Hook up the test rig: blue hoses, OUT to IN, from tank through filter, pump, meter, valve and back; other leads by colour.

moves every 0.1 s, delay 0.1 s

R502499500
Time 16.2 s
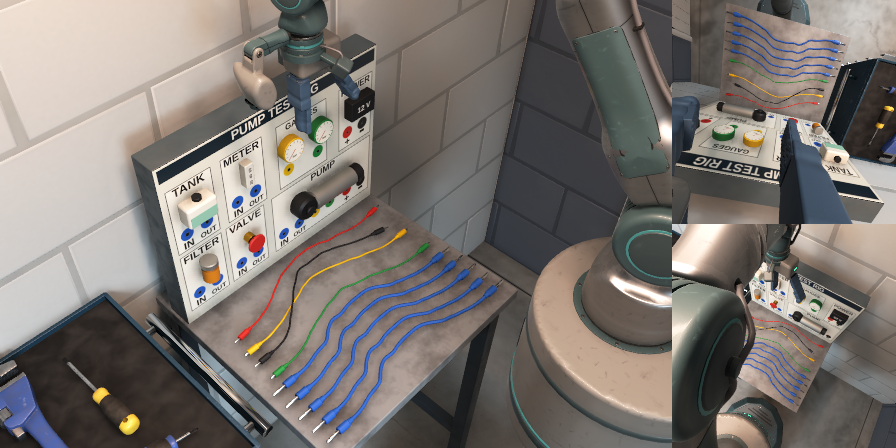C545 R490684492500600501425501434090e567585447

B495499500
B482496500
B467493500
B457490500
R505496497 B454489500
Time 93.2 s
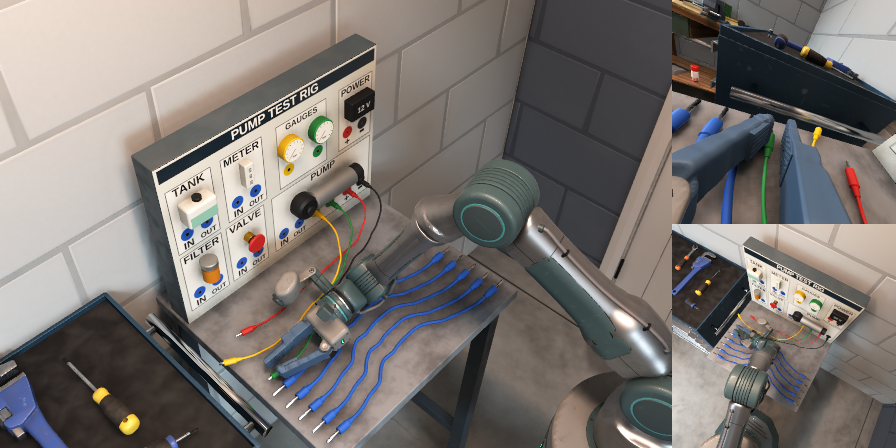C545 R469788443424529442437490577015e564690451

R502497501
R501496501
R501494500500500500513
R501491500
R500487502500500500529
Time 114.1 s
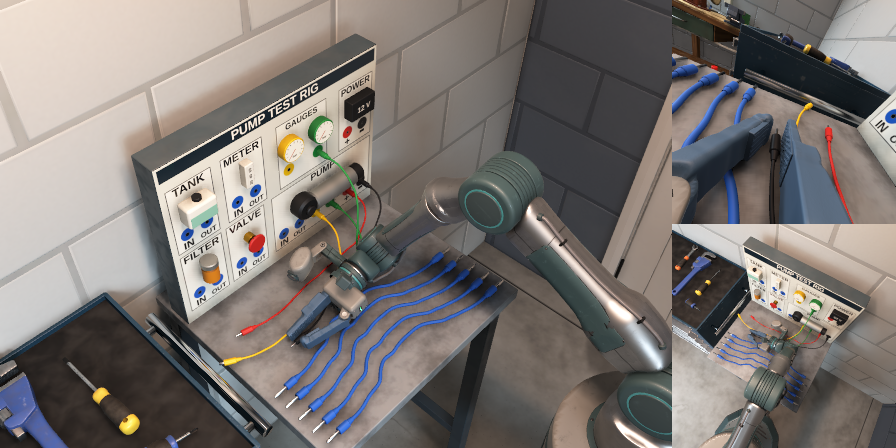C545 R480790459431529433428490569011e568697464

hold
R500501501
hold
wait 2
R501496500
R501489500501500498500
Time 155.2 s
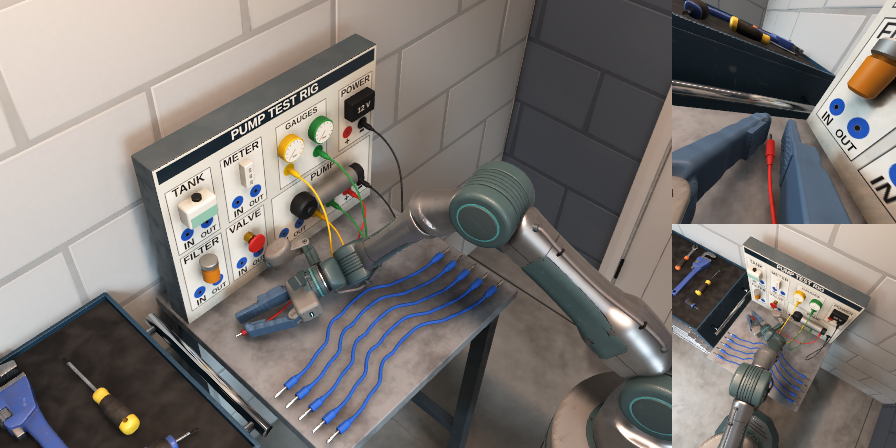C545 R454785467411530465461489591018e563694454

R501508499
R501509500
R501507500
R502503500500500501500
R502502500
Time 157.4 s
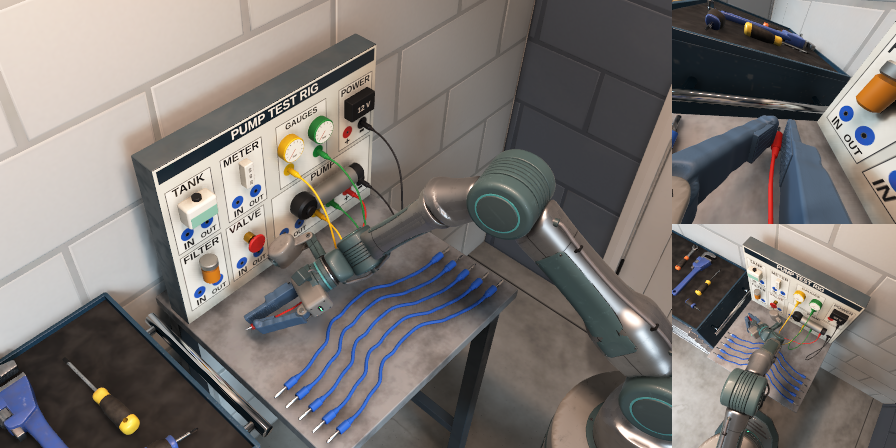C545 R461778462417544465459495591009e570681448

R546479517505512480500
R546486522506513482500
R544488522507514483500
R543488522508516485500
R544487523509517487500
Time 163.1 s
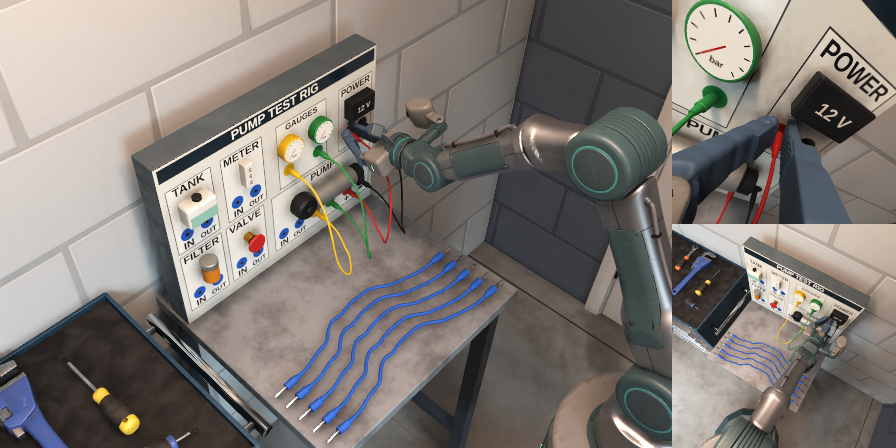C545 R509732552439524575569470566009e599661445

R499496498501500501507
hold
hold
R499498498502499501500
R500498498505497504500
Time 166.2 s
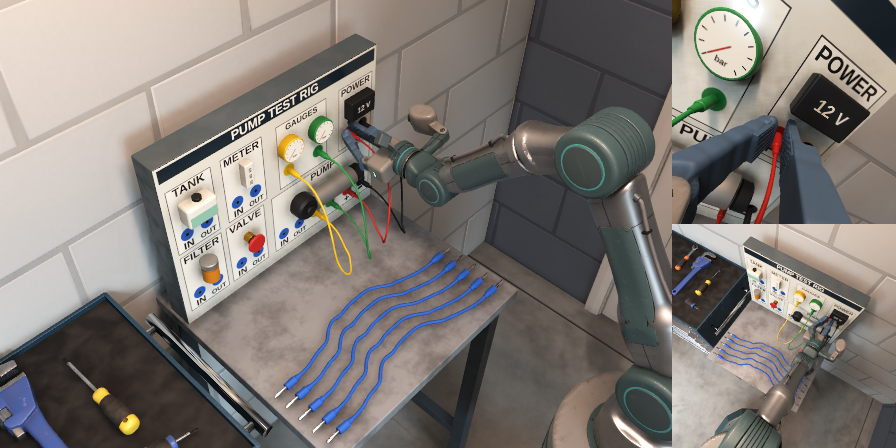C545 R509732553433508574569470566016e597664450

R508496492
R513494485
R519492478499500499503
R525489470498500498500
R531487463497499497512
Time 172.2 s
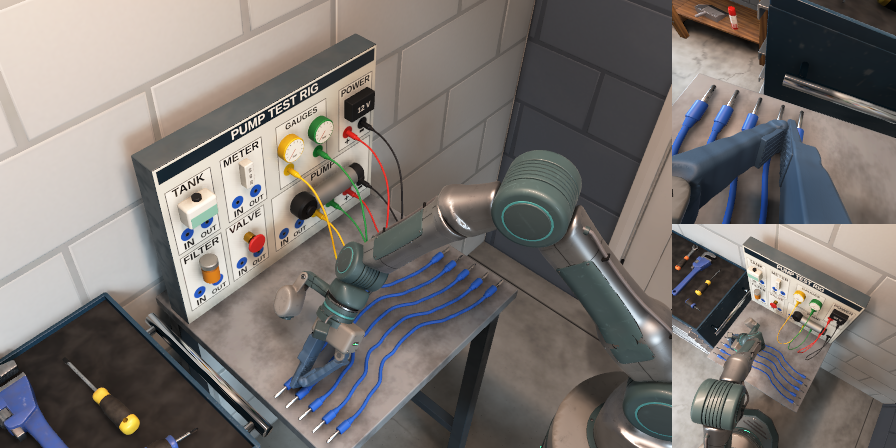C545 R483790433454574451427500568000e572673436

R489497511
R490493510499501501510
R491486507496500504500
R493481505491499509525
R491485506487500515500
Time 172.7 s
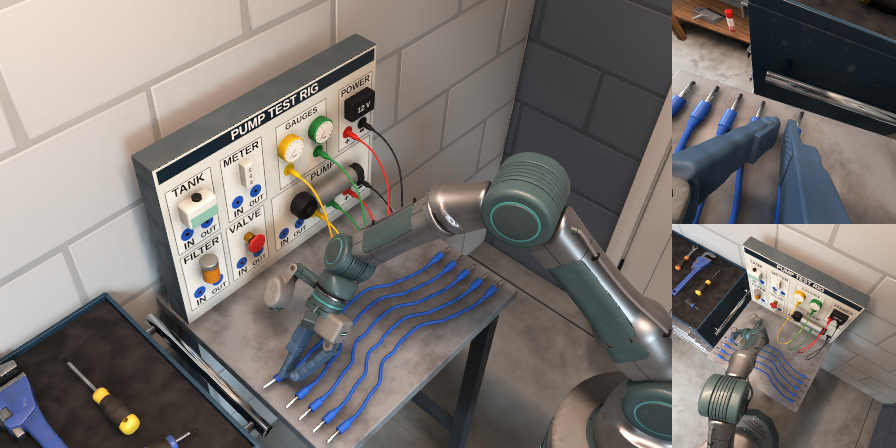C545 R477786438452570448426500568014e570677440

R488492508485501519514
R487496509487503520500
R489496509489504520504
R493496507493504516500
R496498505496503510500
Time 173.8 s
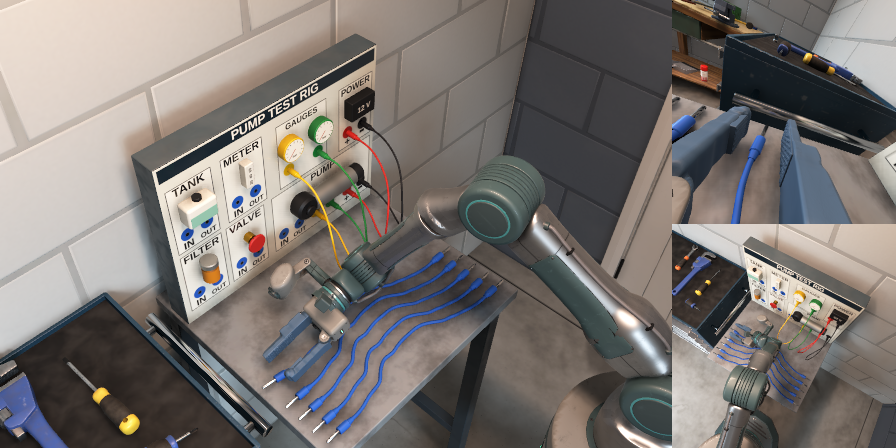C545 R470783443428532438432489573042e565688451

R505502494500508500500
R507503493500510500500
R506504494500510500500
R504506497500506500500
R502507499
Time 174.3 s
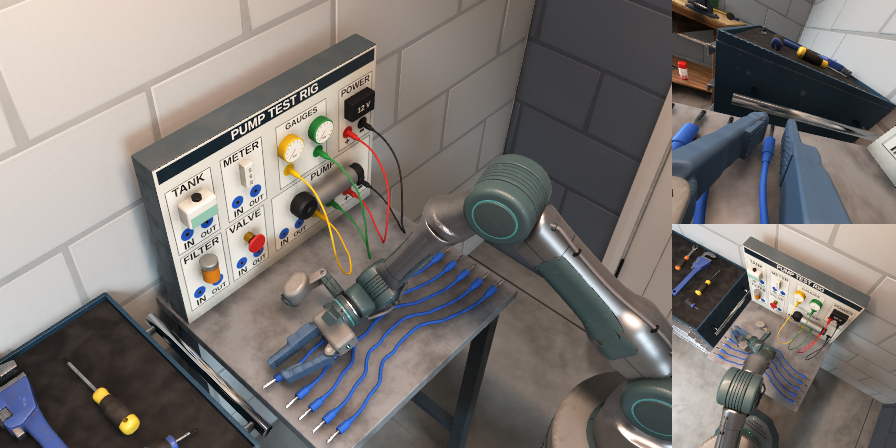C545 R472785440420531449444489582021e566685447

R501508500
R501509500
R502506500
R502503500
R502503500500500500479
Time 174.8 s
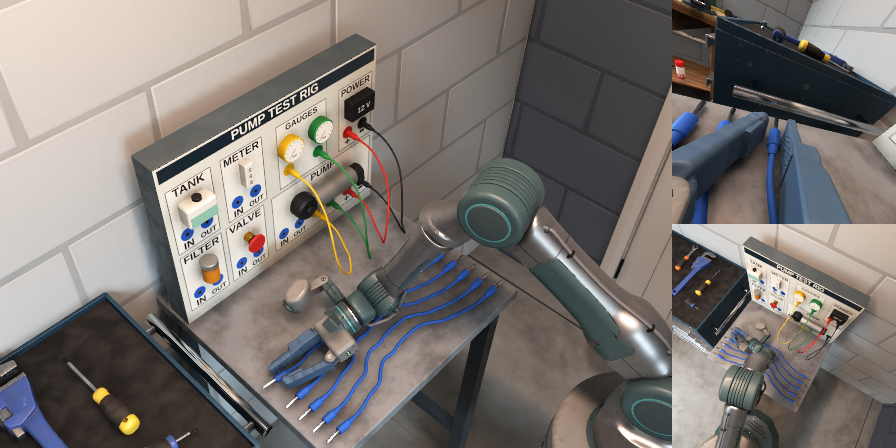C545 R471789440419531449444489582021e564687448

hold
hold
R501503501
hold
hold
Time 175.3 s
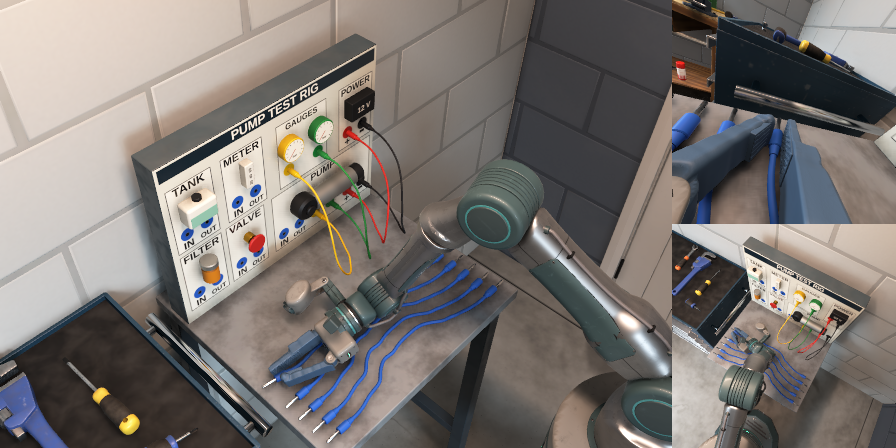C545 R472790440420531449444490582013e564688448

hold
hold
R501497501
R501490502500502500500
R498475506500510500500
R495463511500519499500
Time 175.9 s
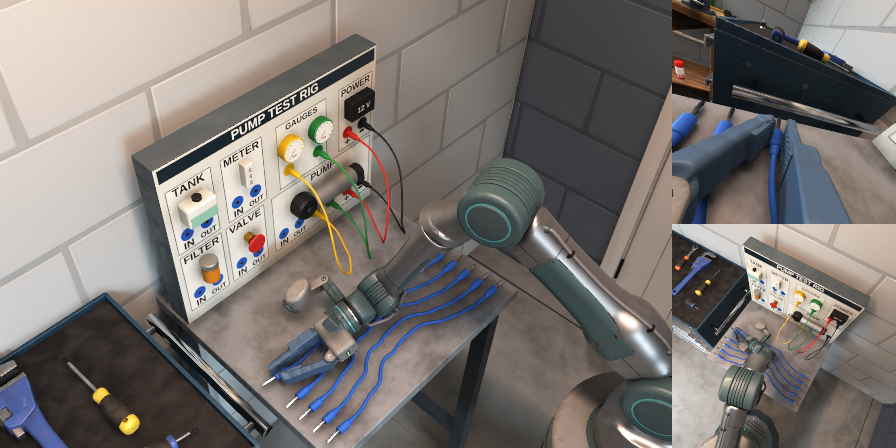C545 R471787441418531452447490584012e567684446

R490464523500525498500
R484472536499527498500
R480480543496526495500
R480484541493524492500
R486489530490517489500
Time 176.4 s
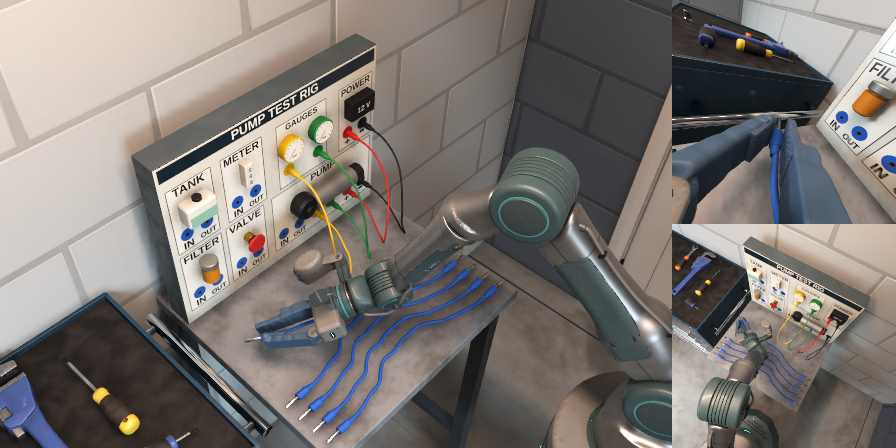C545 R463772458407536490488496599012e573673437

R492495518489509487500
R495498511491506486500
R497500508494506486500
R499502506498508486500
R499503507501512486500
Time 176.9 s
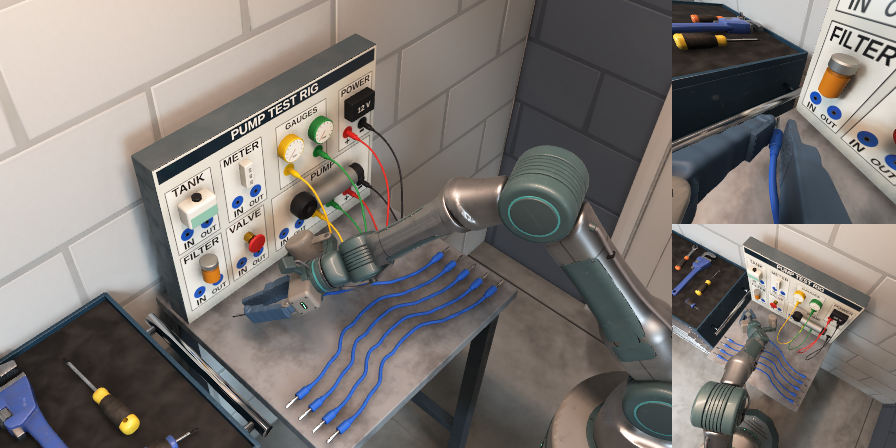C545 R458771466416555498505512599012e575671435

R498503509505518488500
R497503511508523490500
R498504510510525491500
R499503510511525494500
R498501510512523499500
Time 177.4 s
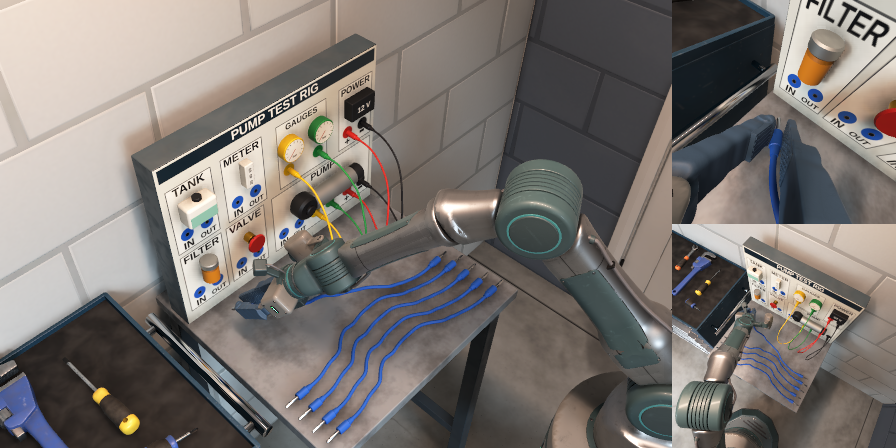C545 R457774471435570530540498592012e571672427

R499501509512519504500
R499500507511513508500
R499498506511509511500
R498498505510506514500
R496498505508504516500
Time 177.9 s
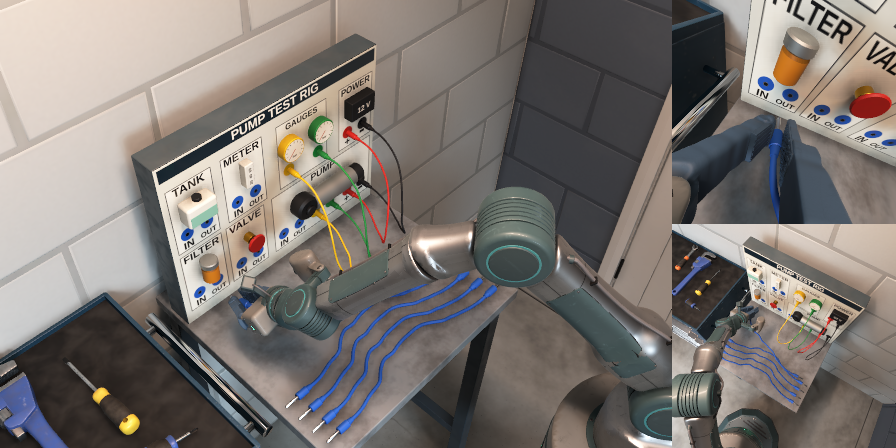C545 R455774476443555562567487573012e563677420

R493499508507503515500
R489498512505502513500
R490498511503501508500
R494498507
R498497503
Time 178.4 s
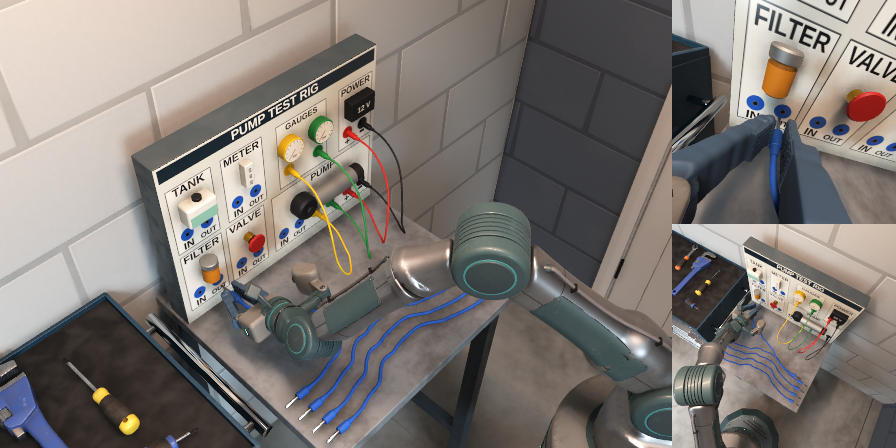C545 R450774480436533570573495569012e556685421

hold
hold
R502499500
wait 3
R502498502500501500500
R502498504500502500500
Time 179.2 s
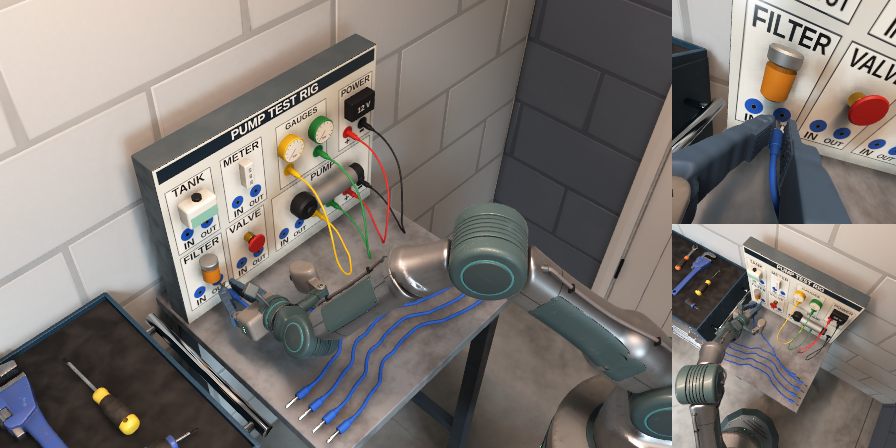C545 R449774481436533570573495568012e556685422

R501498504
R499498503
R498498503
R497498504
R498498504
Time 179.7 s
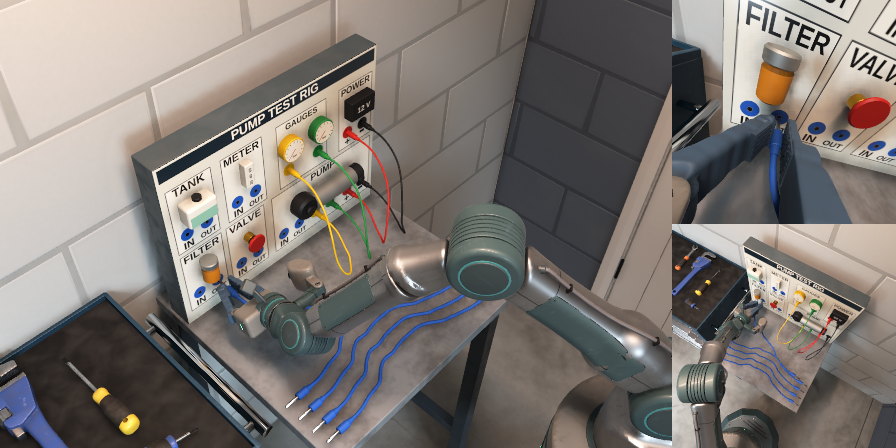C545 R448774483438533571574495567012e555687423

R498498504
R498498504
R497498504
R497498504
R497498505
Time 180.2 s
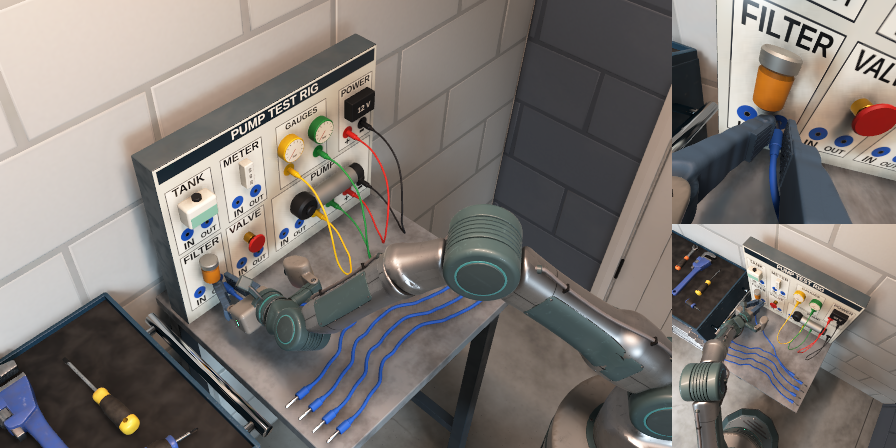C545 R446774485438533571574495567012e554688423

R496498506
R502498500
hold
hold
R504498498
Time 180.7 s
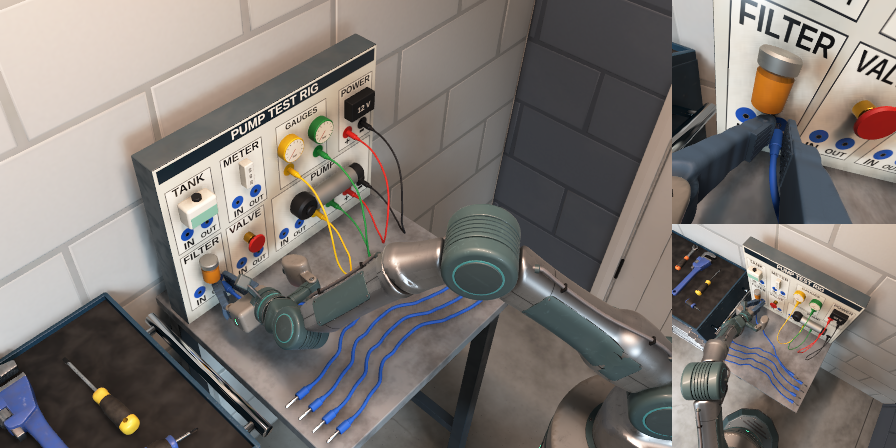C545 R445774486437532571574495568012e554688424

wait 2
R503497498503501503500
R501496498507501507500
R501495499509500508500
R500494500509500508500
R500494500509500509500
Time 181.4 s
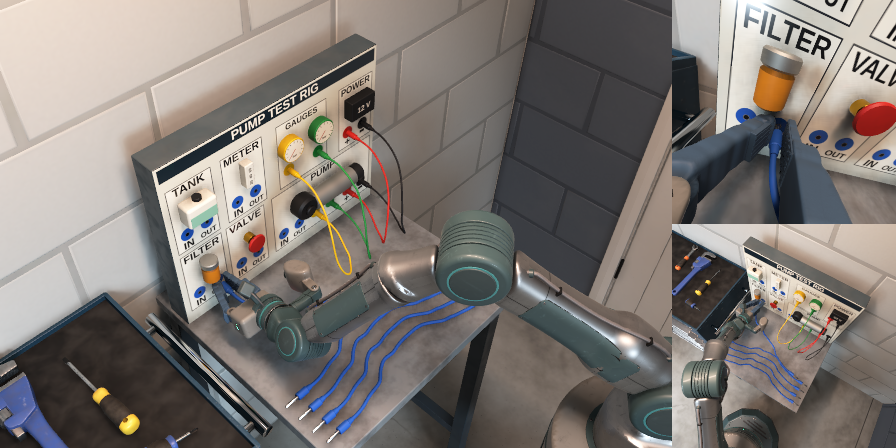C545 R445774486435520573574495567013e551692423

R499493501509500509500
R499494501509499509500
R498494502508499508500
R496495504505500505500
R493495507501501501500
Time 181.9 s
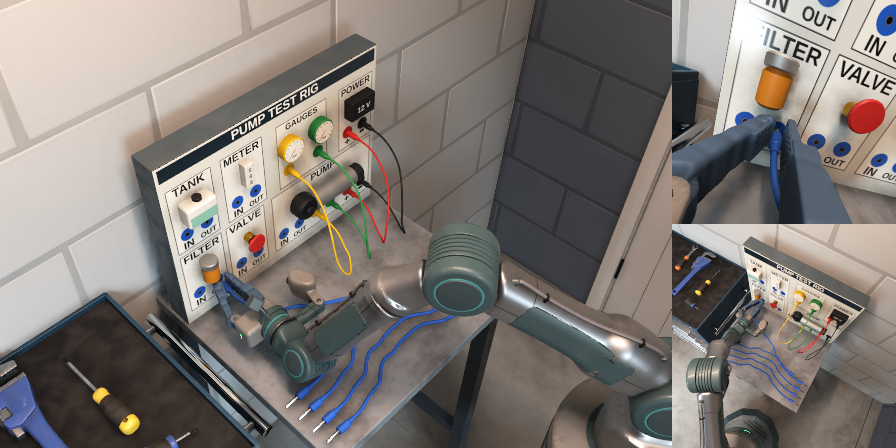C545 R446773485433501574574495567012e547699424

R492496509
R490496510
R489497512
R487497513
R486497514
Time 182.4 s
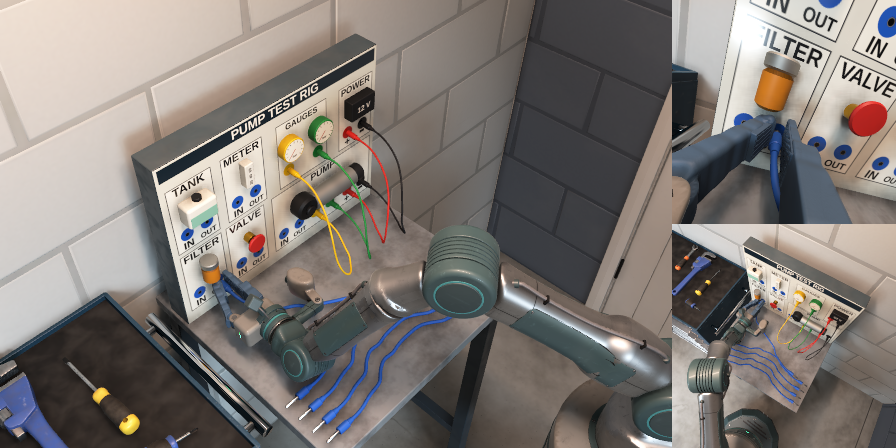C545 R445772486433502574574495567012e547699425

R485497514
R486497514
hold
hold
hold
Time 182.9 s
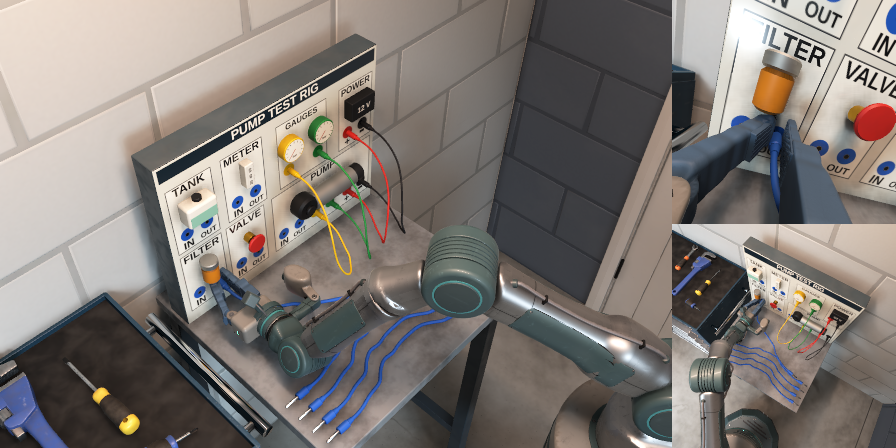C545 R443772488432502574573495568013e547700426

R497498504500501501500
R504499498500500500510
R506499497500500500506
R507499497
R508496495
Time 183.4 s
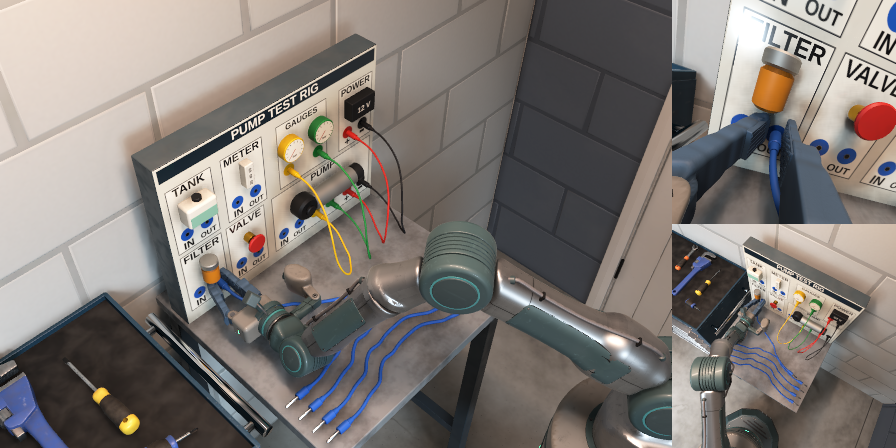C545 R444773488432502573573495568023e547698426

R510496493
R516493487500502501500
R522491481499504501504
R533487479499510502500
R543484481498517502514
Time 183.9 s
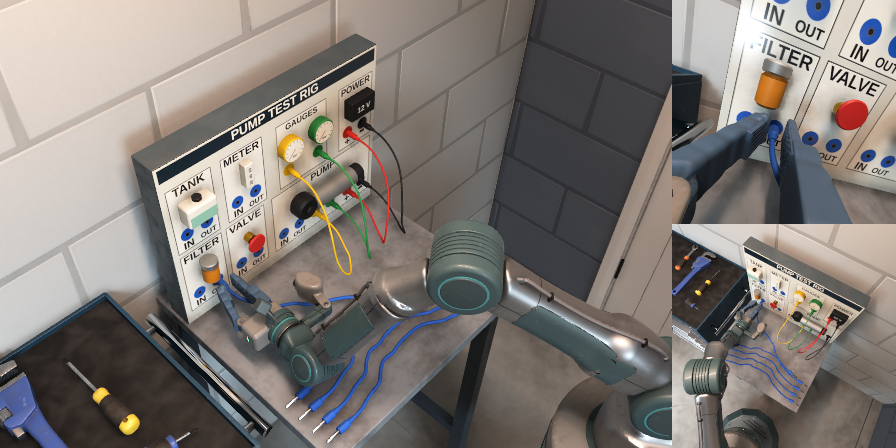C545 R450771482434502575575496566019e550694422

R551488490497522502500
R556493499497525501510
R558496505497526500500
R558495505497527500509
R557495505497528500500
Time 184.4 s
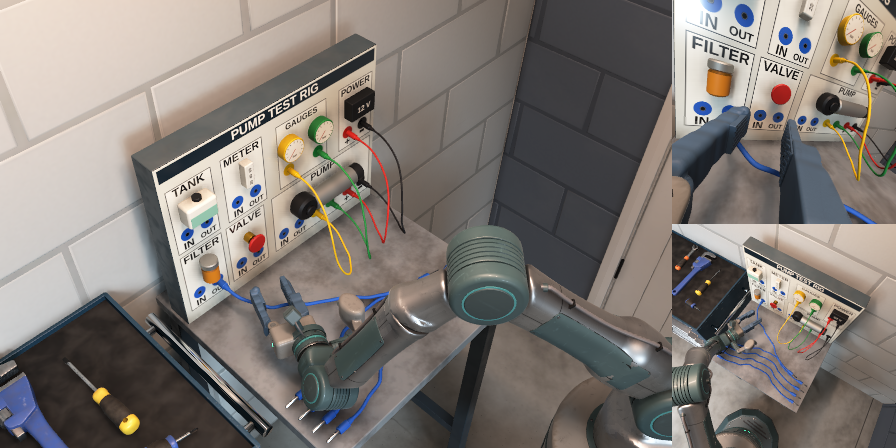C545 R477766477466505594594500534043e554686412

R556497504496528499509
R554497503495527500500
R552496502495527500507
R550497502494527500500
R548498502493527500508
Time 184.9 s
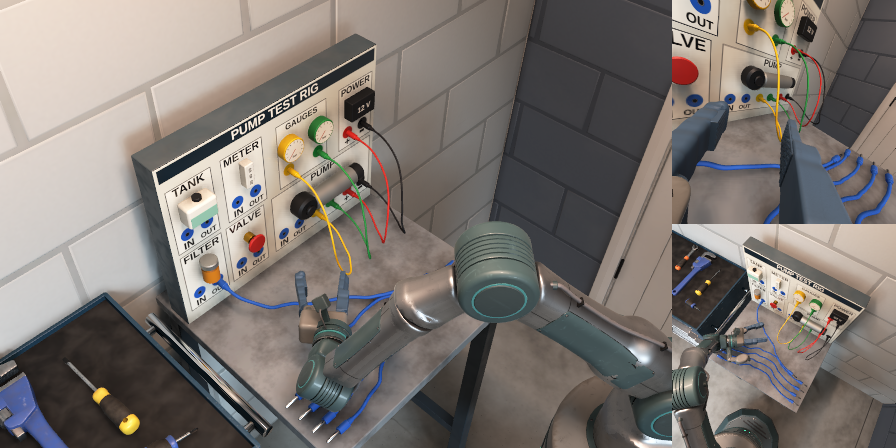C545 R506765479515513598599501485068e556683411

R546497501492527500500
R545498500492527500506
R543499499491526500500
R539501499491525500504
R531507499492520500500
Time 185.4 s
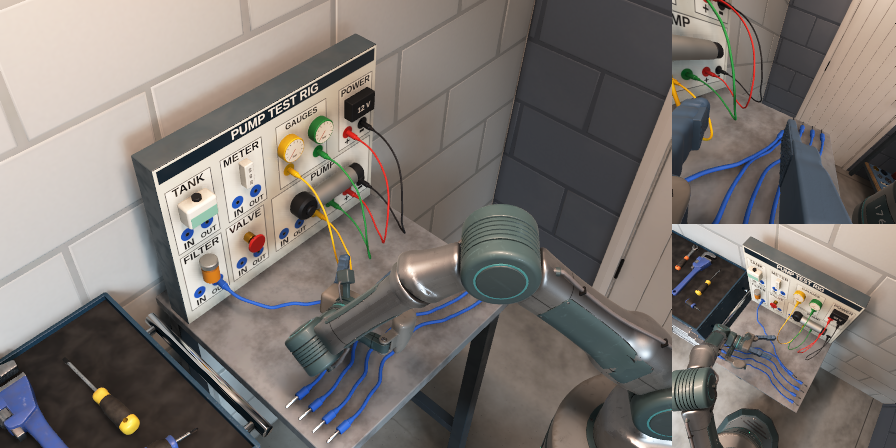C545 R532764480561527574578494438086e559681420

R522513499494515500500
R512512499
R505509500500503501500
hold
hold
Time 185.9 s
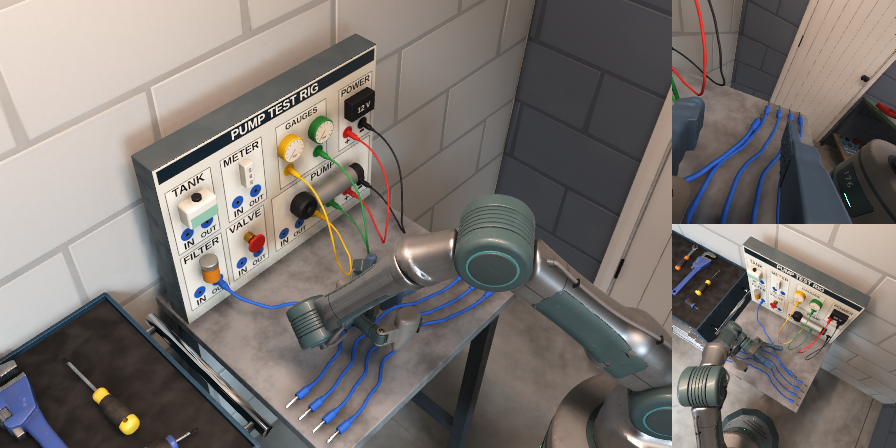C545 R539770479574531560565490425086e558684424

R502499500
hold
hold
hold
R503504506499502500483
R507509513499505499460
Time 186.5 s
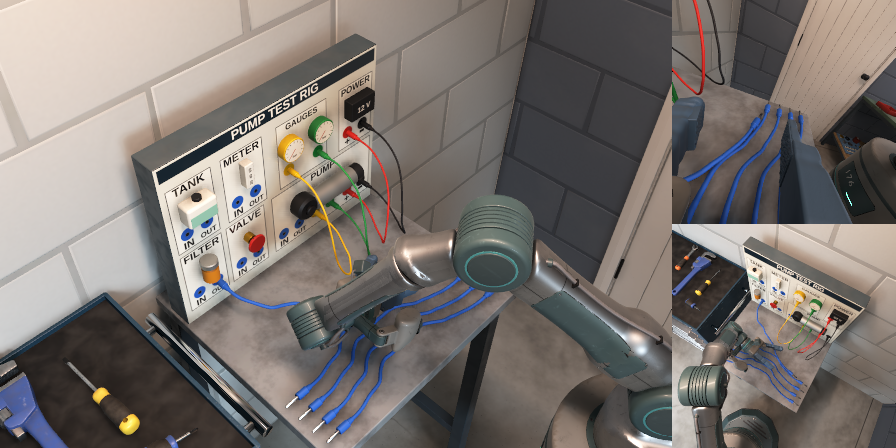C545 R540771480574532559565489424086e557684425

R511516521500509499460
R514521526500511500460
R517519528500509500474
R519514525500506500493
R518510520
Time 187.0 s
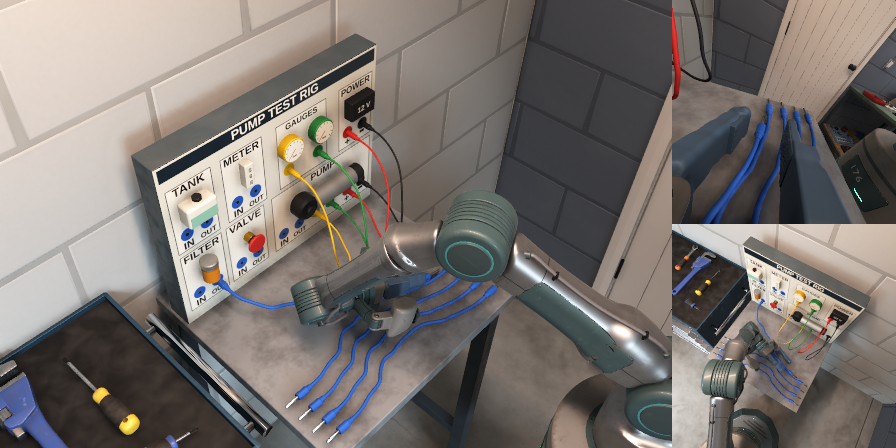C545 R546780492583531547552488416033e555692436

R517507517500500501511
R513504512
R508502507
R504500503
R502499501
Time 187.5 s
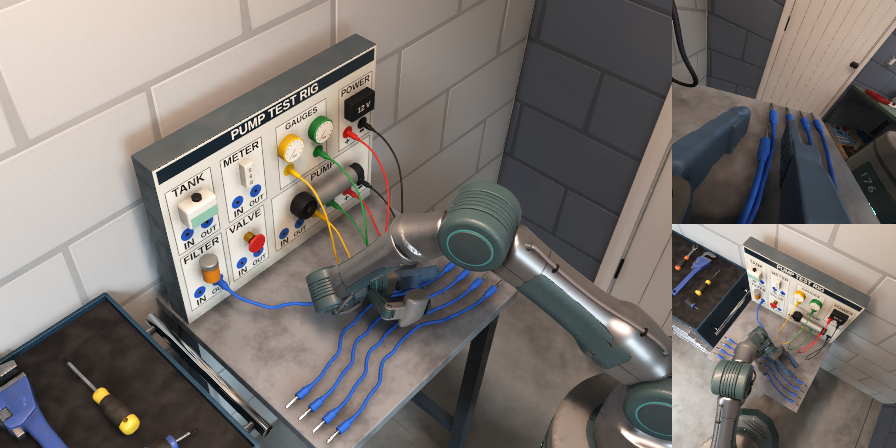C545 R552784499583532546551489415042e556693442

hold
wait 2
R500500502500500500477
R499502505500499500500
R498504505
R499505504501499500500
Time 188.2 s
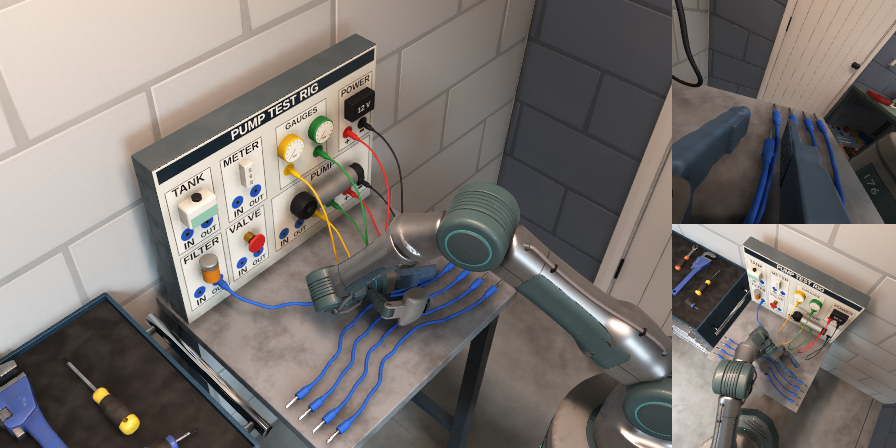C545 R552784501583531547552488415038e556694442

R500505502
R501504500
R501503500
R501502500500499501500
R499500503499496501500
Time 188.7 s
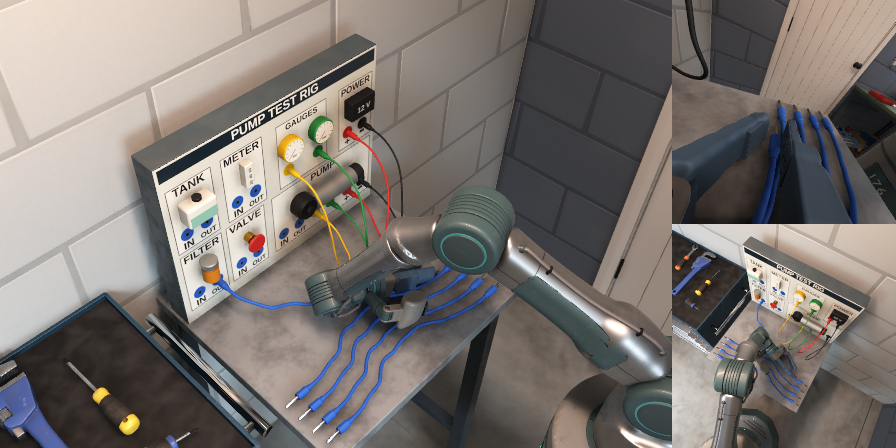C545 R551787502582531548553489416019e555696443

R498499506499493500500
R497499507500491500500
R497500507500491500500
R498504504500494500500
R501509502
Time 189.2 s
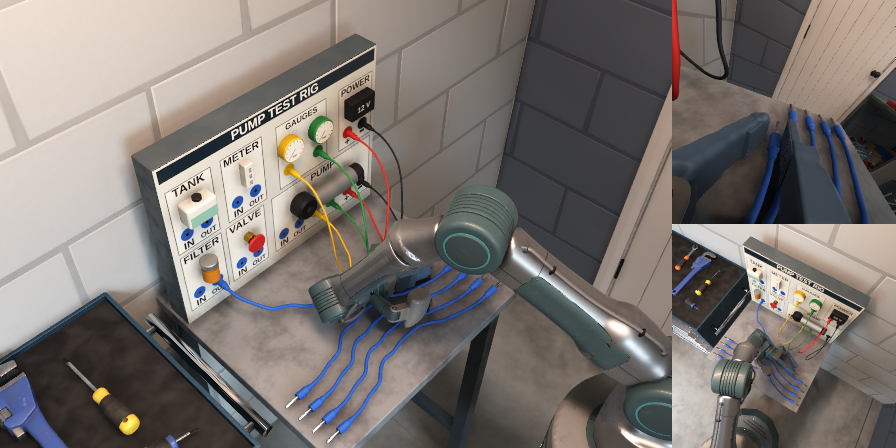C545 R549788505575531558563488424019e555695441

R501507501
R502503500
R502503500500500500481
hold
hold
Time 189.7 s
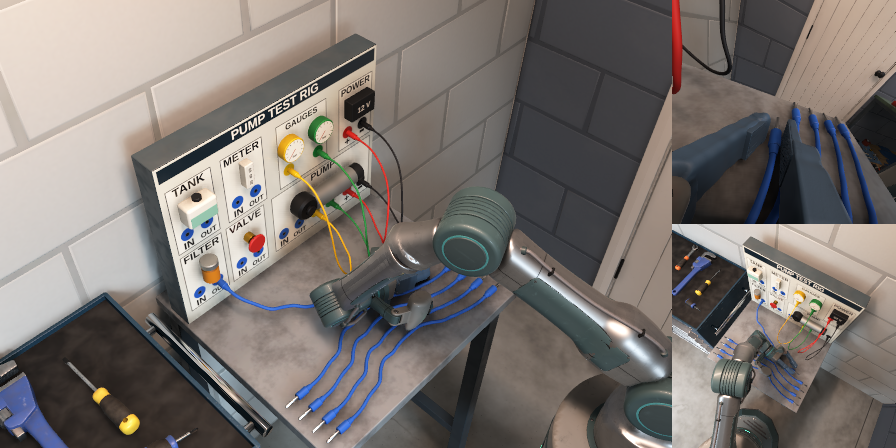C545 R549789505574531559564490424019e555696442

hold
hold
hold
hold
hold
R502497499500500499500
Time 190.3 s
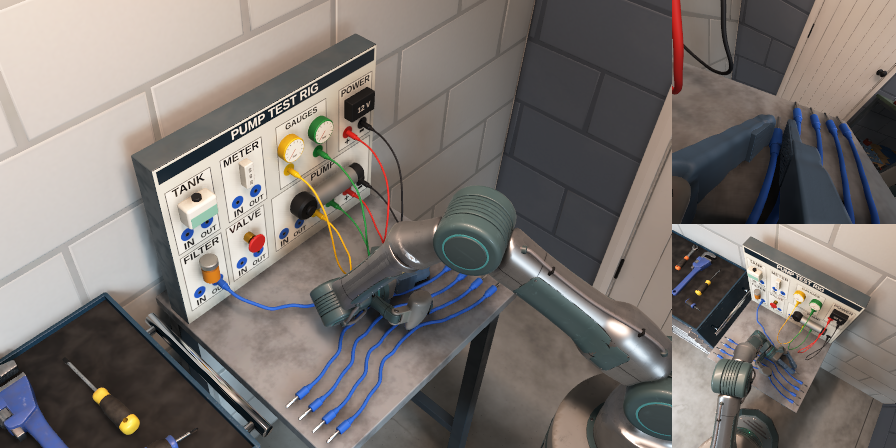C545 R549790505574532559565490424012e555695442

R502491499500498500500
R503477498501490499500
R503465497502482499500
R499463494502477500500
R492468493501475500500
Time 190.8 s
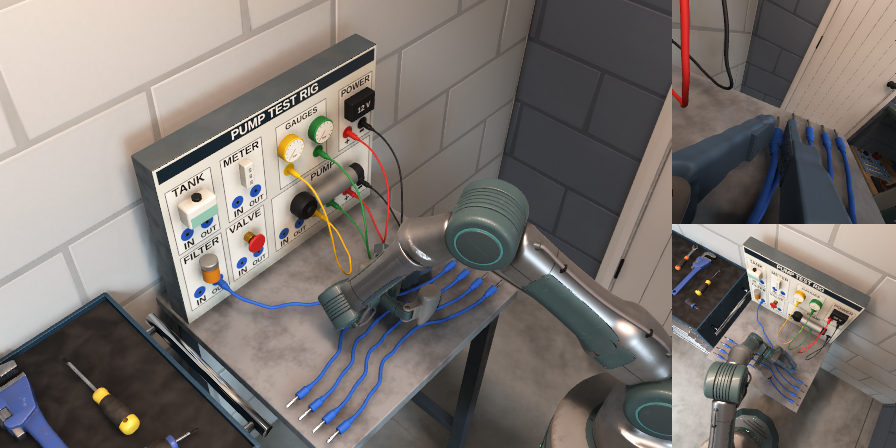C545 R549781504565530570575490435012e560686436

R483476490500475500500
R476482486500475500500
R470487483500474500500
R467490482499474500500
R464491480498474500500
